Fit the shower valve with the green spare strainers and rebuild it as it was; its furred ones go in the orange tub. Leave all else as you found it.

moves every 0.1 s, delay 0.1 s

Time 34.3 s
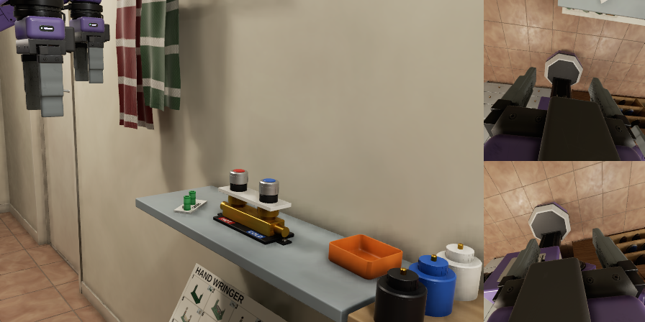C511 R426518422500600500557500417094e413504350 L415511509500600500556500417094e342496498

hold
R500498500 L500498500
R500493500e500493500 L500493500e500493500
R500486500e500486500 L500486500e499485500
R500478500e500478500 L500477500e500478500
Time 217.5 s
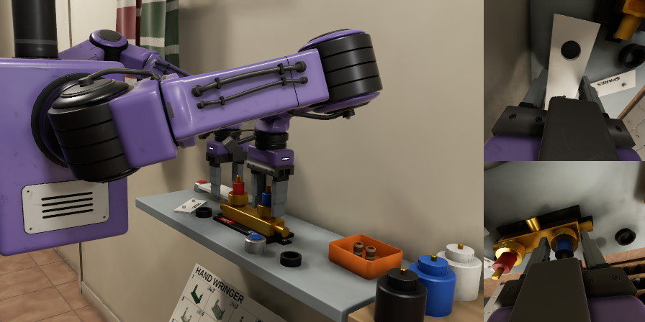C511 R515572476500600500571500430055e529502395 L492579532500600500421500438055e415493548

R500500500500435500500e504520498
R500500500500434500500e503519499
R500500500500434500500e503522499
R500500500500435500500
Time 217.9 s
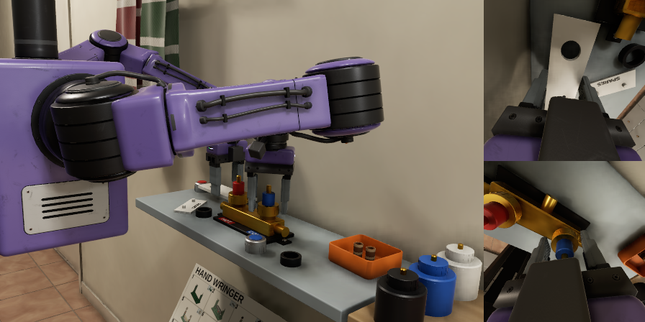C511 R515572476500600500600500503055e531510394 L492579532500600500421500438055e415494548

R499500500500435500500e502521499
R499500500500435500500
R499501500500435500500e501521500
R500500500500435500500
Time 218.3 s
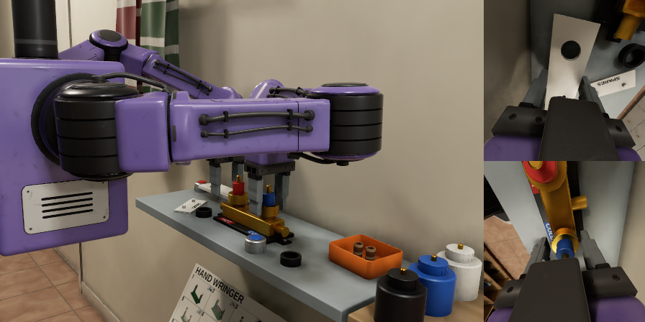C511 R515572476500600500567500575055e531517394 L492579532500600500421500438055e415493548

R500500500500434500500e500521499
R500499500500434500500
R500500500500435500500e498524502
R500500500500435500500
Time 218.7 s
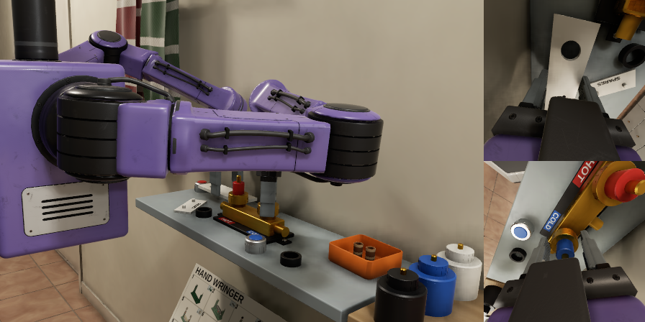C511 R515572476500600500491500600055e531524394 L492579532500600500421500438055e415494548

R500501499501435500500
R500501499501435500500e497520501
R500500500500435500500
R499500500500434500500e495522505
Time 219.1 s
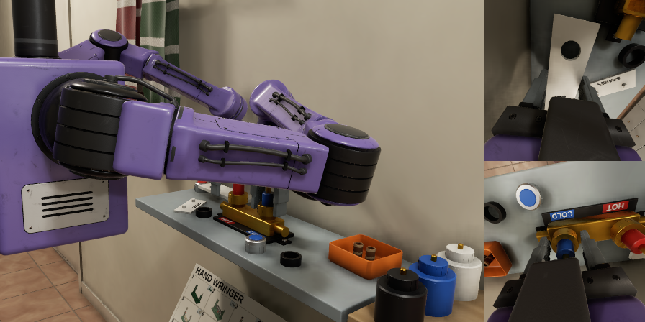C511 R515572476499600500422500562055e530531395 L492579532500600500421500438055e415493548

R499500500500434500500
R500500500500435500500e494523504
R500500500500435500500
R500500500500442500500
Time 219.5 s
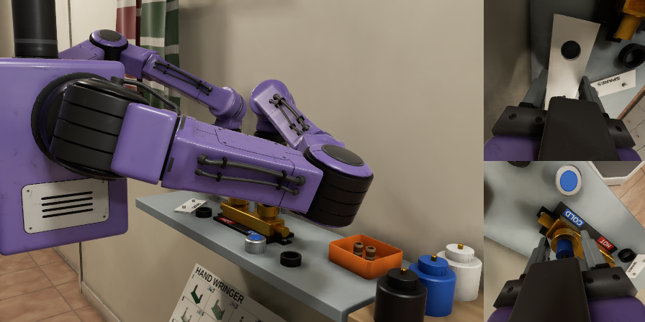C511 R515572476500600499401500486055e528539396 L492579532500600500421500438055e415493548

R500500500500480500500e498506501
R500500500500523500460
R500500500500554500460e505485496
R500500500500564500460
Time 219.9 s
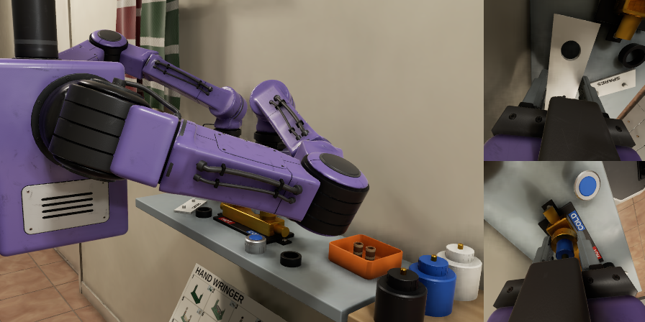C511 R515572476500600500400500491043e528538396 L492579532500600500421500438055e415493548

R500500500500566500490e505482496
R500500500500566500490
R500500500500566500490e504481496
R500500500500565500500
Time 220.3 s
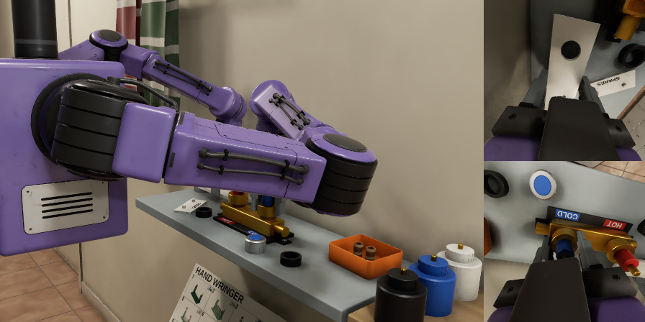C511 R515572476499600500425500566043e530531395 L492579532500600500421500438055e415493548

R500500500500565500500e503481497
R500500500500565500500
R500500500500566500500e502482498
R499500500500566500500
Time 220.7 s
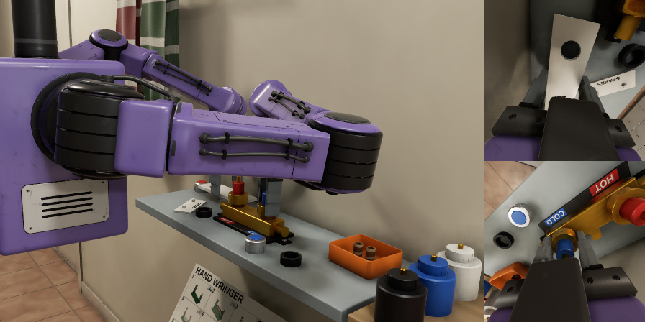C511 R515572476500600500496500600043e531523394 L492579532500600500421500438055e415493548

R499500500500566500500e501482499
R499500500500565500500
R500500500500565500500e500483499
R500500500500565500500
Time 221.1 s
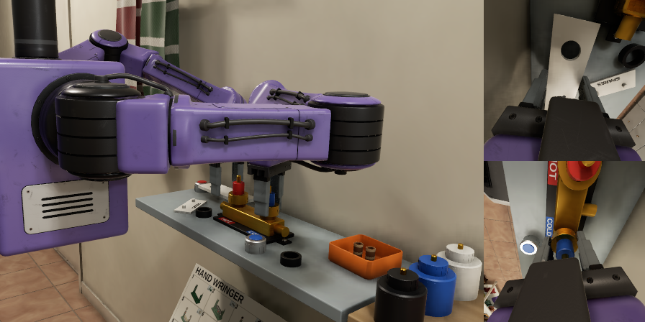C511 R515572476500600501570500571043e531516394 L492579532500600500421500438055e415493548

R500500500500566500500e499483500
R500500500500566500500
R500500500500565500500e498482501
R500500500500565500500
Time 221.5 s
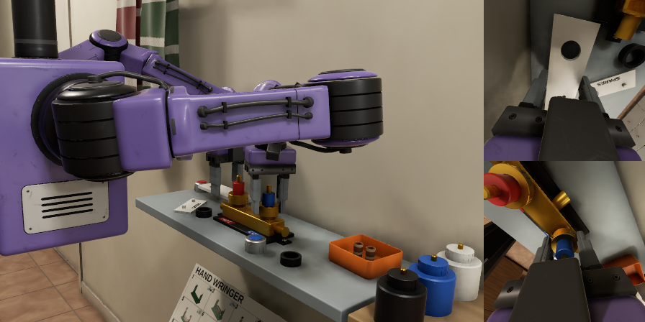C511 R515572476500600500600500498043e531509394 L492579532500600500421500438055e415493548

R500500500500565500500e497482502
R500500500500566500500
R500500500500566500500e495480503
R500500500500566500500
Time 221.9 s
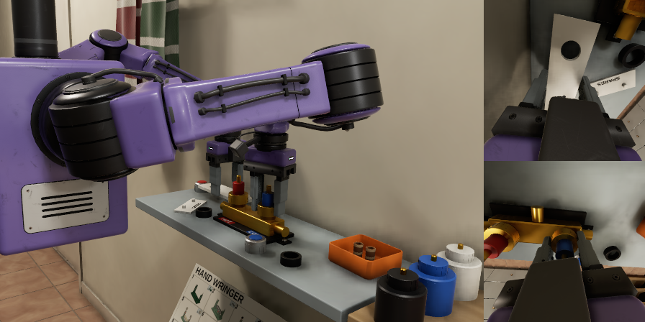C511 R515572476501600500568500427043e529502395 L492579532500600500421500438055e415493548

R500500500500566500500e493478504
R500499500500567500500e493479504
R500499500500567500490
R501499500500564500490e491478505
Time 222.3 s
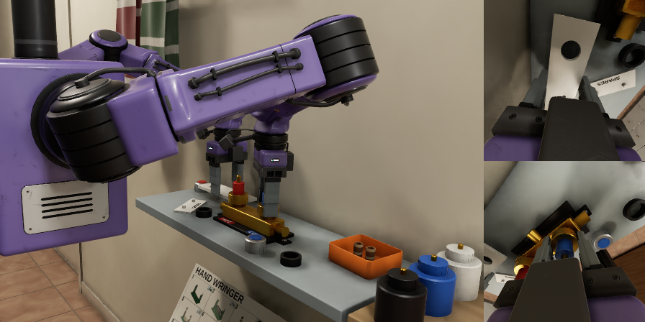C511 R514573476500600500494500400043e527494396 L492579532500600500421500438055e415493548

R501499499500545500490
R500499499500524500490
hold
hold
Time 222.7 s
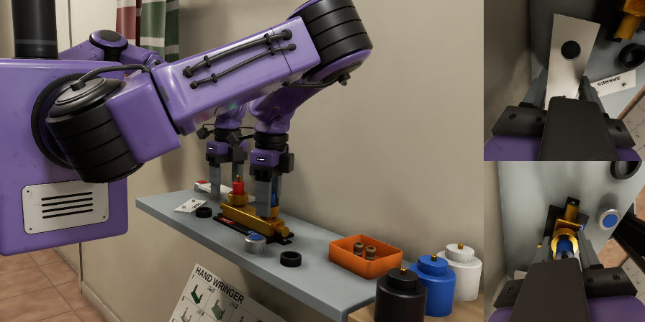C511 R515573476500600500457500410044e525490397 L492579532500600500421500438055e415493548

hold
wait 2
R500499500500501500512
hold
hold
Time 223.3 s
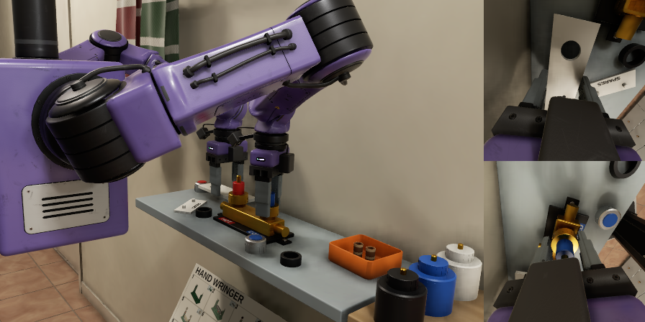C511 R515572476500600500456500410055e525490397 L492579532500600500421500438055e415493548

hold
R500498500
R500495499
R499488499 L500493499
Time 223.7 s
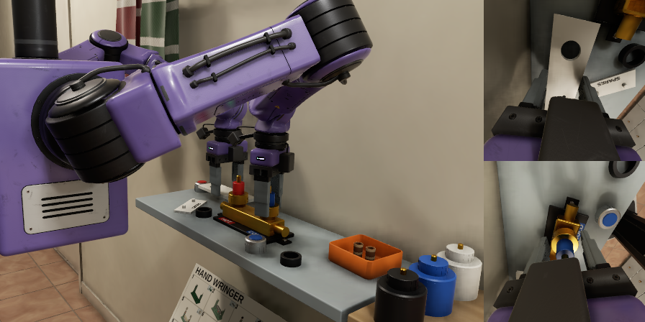C511 R515572476500600500456500410055e525490397 L492579532500600500421500439055e415493548

R499479499e497492497 L501482497
R500468499500496500500e497490493 L502469491
R501459498500488500500e496489490 L504460483
R503460487500481500500e498491480 L507455473
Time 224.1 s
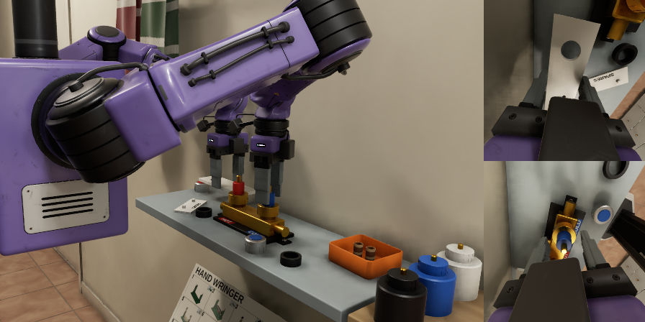C511 R515562476500600500461500408055e524486395 L493570530500600500421500438055e414489546

R506472470500478500500e502497465 L510455464
R509493454500477500500e506508453 L513458455
R511515448500477500500e508519449 L515463449
R511532448499477500500e508528452 L516469445
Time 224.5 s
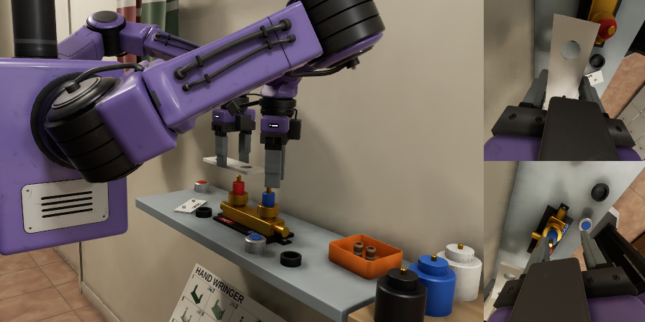C511 R518557463501600501488501401055e526488380 L497555515500600500421500438055e419481539

R510541452499477500500e506532456 L516475443
R509542458499477500500e503531461 L517484442500500500500
R507540465499477500500e501529467 L517494441
R506534473499477500500 L514509450
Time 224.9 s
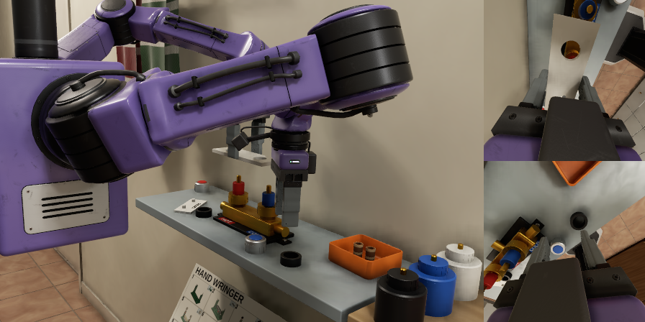C511 R522571448500600500517500401055e528499365 L504548495500600501421500438055e430475528

R504528482500477500500 L509526467
R502518490500482500500 L504534486
R500509496500489500500 L501532498e511514502
L500521501
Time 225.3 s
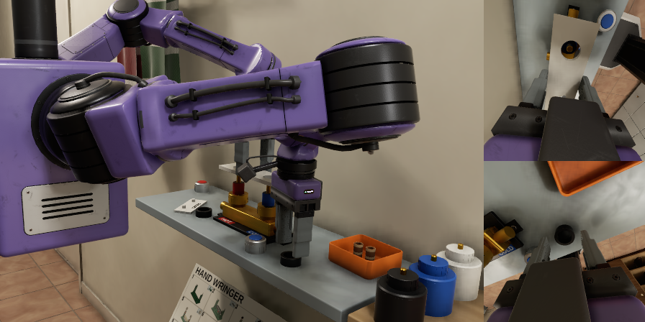C511 R524579442500600500539500408055e528504361 L507558486500600500421500438055e437478524

L499511500
hold
hold
hold
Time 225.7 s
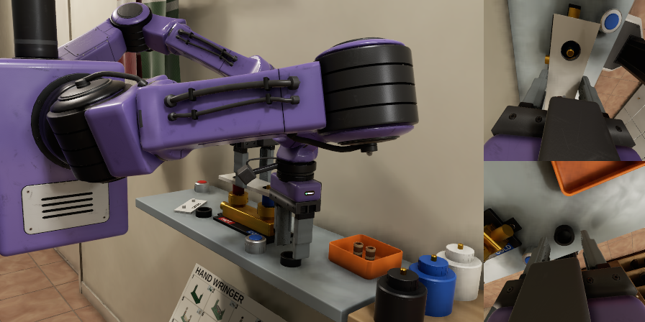C511 R523579442500600500540500408055e528504361 L507561486500600500421500438055e437480525

L500499501
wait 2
L500499500
hold
L500499501
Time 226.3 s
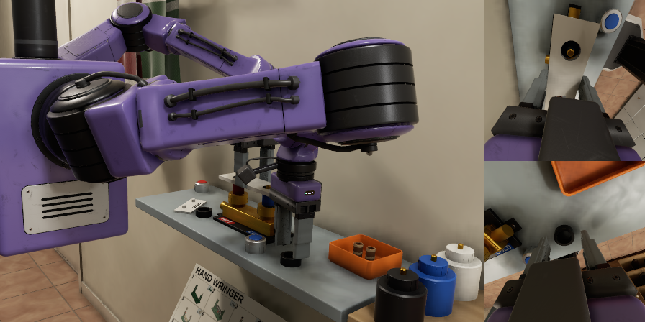C511 R523579442500600500540500408055e528504361 L507561486500600500421500438055e437480525

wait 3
L500500500
L499502500
L499505500
R500501500 L499508500
R500508500 L500510500
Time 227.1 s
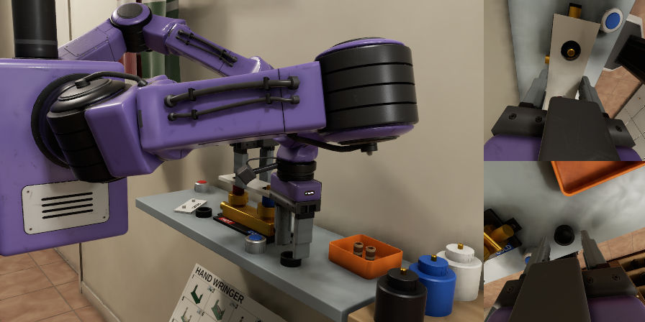C511 R523579442500600500540500408055e528504361 L507562486500600500421500438055e437480525

R500514500 L500512499
R500515500 L500514499
R499511500 L500514500
R499506500 L500510500
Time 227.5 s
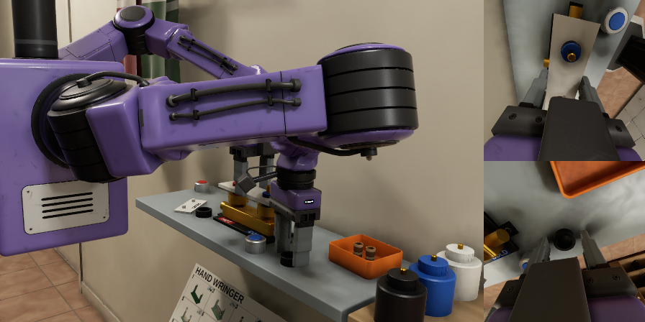C511 R524584442500600500540500408055e529506362 L507567486500600500421500438055e439482525

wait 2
R500500500
hold
R500500500500501500460 L499501500500501500510
R500500500500501500460
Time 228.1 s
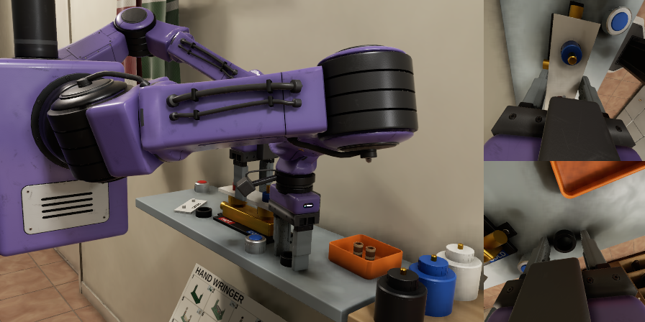C511 R523584442500600500540500408055e529506362 L507568486500600500421500438055e439482525

R500500500500500500460
R500500500500500500490
R500498500500500500490 L500497500500497500500
R500494500500500500490e500502500 L500494500500493500500
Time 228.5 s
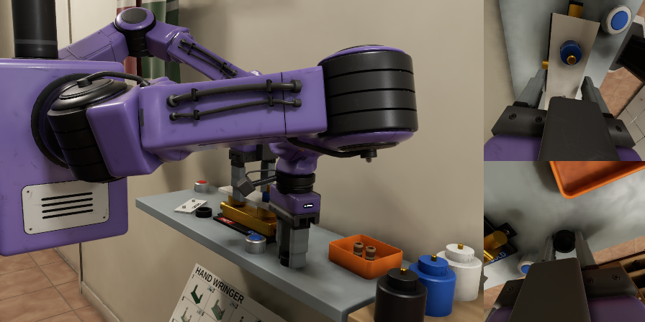C511 R523584442500600500539500408036e529506362 L507568486500600500421500439065e439482525

R500487501 L499488501500490500500
R499479501 L495482504500489500500e491489501
R498470506 L486479510500488500491e482487507
R497462514 L474482519500488500500e472485515
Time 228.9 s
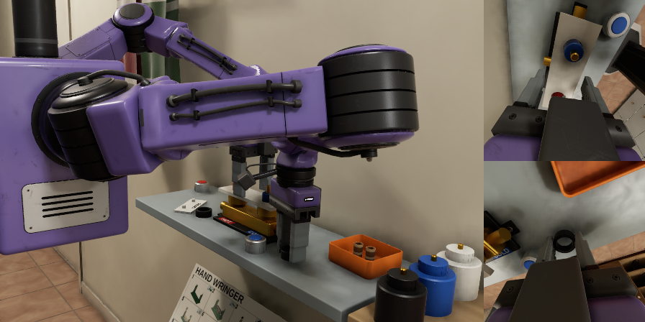C511 R523579443500600500539500408036e528504361 L506564487500600500429500430065e436479525

R494457526 L463488528500488500500e462485522
R492456537 L454497535500488500500e456488526
R490460546 L452508537500488501500e456494527
R489464551 L454522535500488501500e461501526
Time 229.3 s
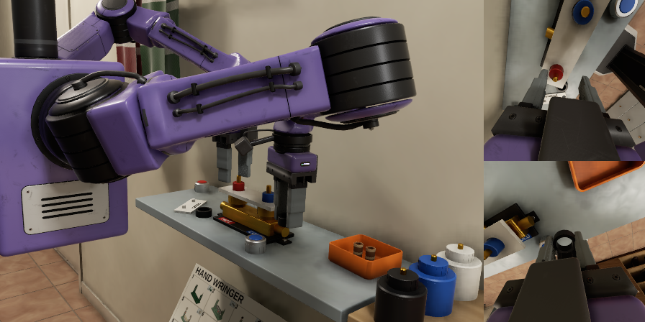C511 R521564452500600500539500408036e528496372 L492560496501600500440500420056e421474533

R489471552 L464533527500488501500e476506519
R490478549 L477541516500488501500e493510512
R492487541 L489540507500488501500
R494496529 L496533502500488500500
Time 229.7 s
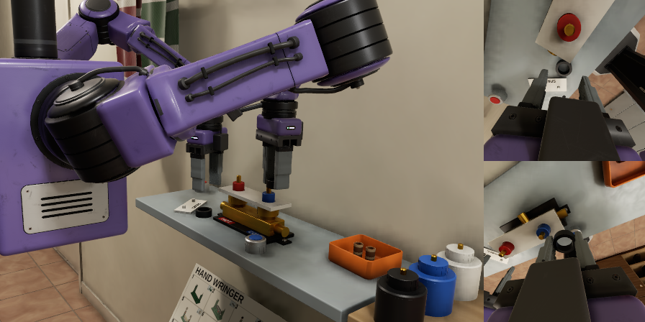C511 R516554470500600500539499408036e526490389 L480572505500600500453500412056e416477538

R497502518 L500521500501490500500
hold
hold
L500500500
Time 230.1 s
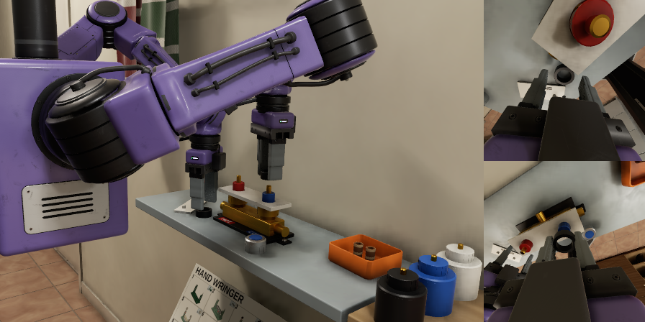C511 R515554476500600500539500408036e525489394 L480579505500600500462500407056e418477538

hold
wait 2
R499505500
R499511500 L500501500
R499518500 L500507500
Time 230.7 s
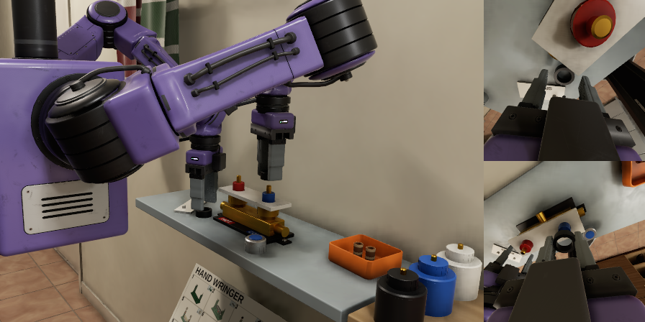C511 R515555476500600500539500408036e526490394 L480579505500600501462500407056e418478538

R500520500 L499514500499500500500
R500520500e504511502 L499515500
R500518500e504511502 L499512500
R500515499e504510501
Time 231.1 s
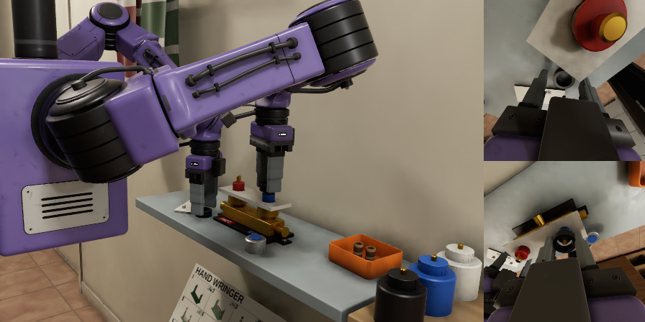C511 R515562476500600500539500408036e527493395 L480583505500600500462499407056e420479538

R500511499500500500500
R500507499
R500503500
hold
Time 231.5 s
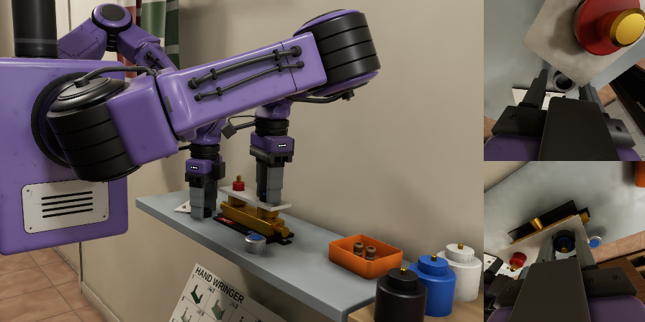C511 R515566476500600500539500408036e527495395 L480584505500600500462500407056e421479538

hold
L500500500500500500460
L500500500500500500460
L500500500500500500460
L500500500500500500490
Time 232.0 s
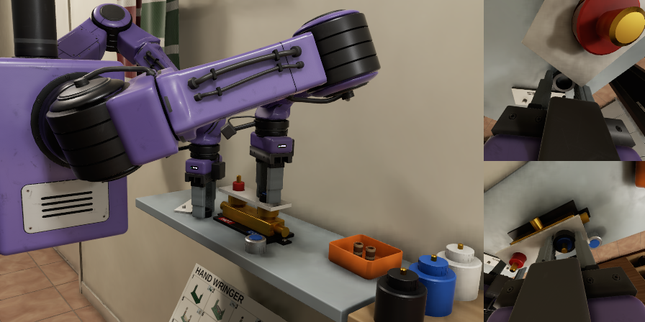C511 R515566476500600500539500408036e527495395 L480584505500600500462500407037e421479538

R500500500500500500520 L500500500500500500490
L500500500500500500490
hold
R500500500
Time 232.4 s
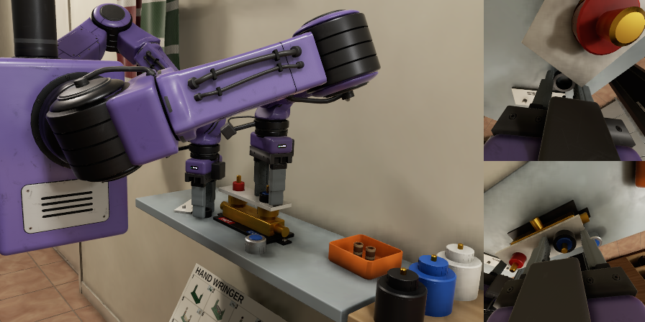C511 R515566476500600500539500408056e527495395 L480584505500600500462500407037e421479538

L500499500
L500496500
R500499500 L500489500e494498501
R500496500 L500482500e490495501
R500491500500496500500 L501473500e487491500
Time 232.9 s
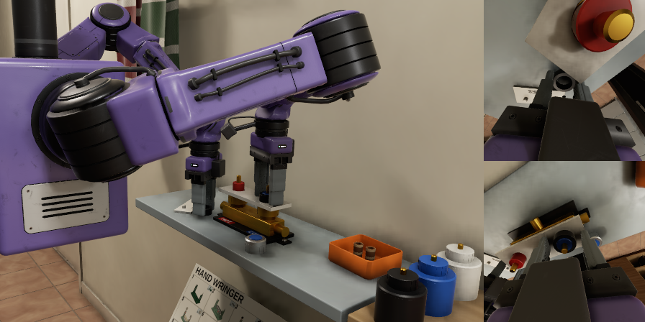C511 R515566476500600500539500408056e527495395 L480581505500600500462500407037e419479538

R500484500500489500500 L501465499e485487498
R498482494500483500500 L505458497e486485496
R494485484500480500500 L510454495e490485492
R490494473500479500500 L519455490e500486488
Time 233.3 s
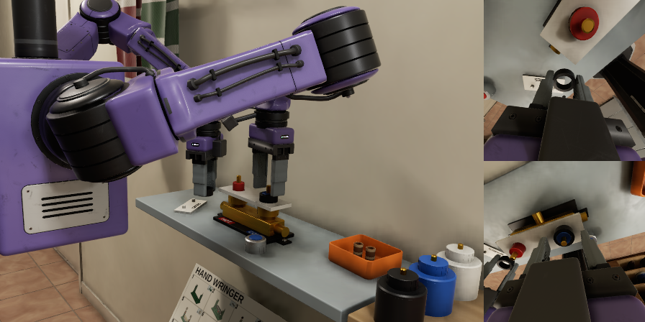C511 R514560474500600500554500416056e527494392 L481567504500600500462500407037e414474537

R487505465500479500500 L528460485e512489483
R486515463500479500500 L534469482e522492480
R487524464499479500500 L536480482e526497480
R489528471499479500500 L532490484e525501483
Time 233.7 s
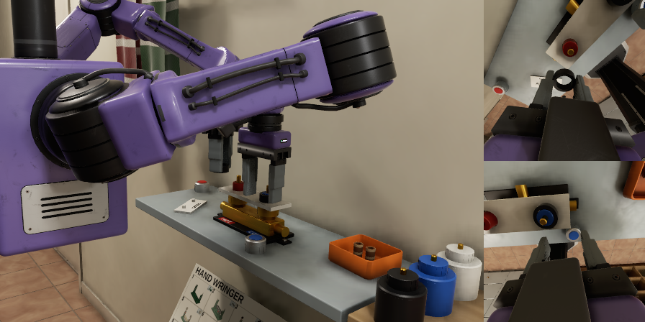C511 R510564462500600501574500433056e529498381 L492555499499600500462500407037e420471530

R492531480499479500500 L524497488e521503487
R495528489500480500500 L515500493e513502492
R497523495500480500500 L507500497e506501497
R499515498500483500500
